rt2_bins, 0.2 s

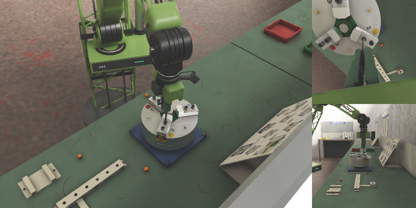R 831 90 197, 0 0 -100, 98 19 0, 5. Base. Camera 1393 -103 838, -67 19 -72, 25 97 2

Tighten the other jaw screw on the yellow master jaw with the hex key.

0 129 128 128 128 128 189 255 128 128 128
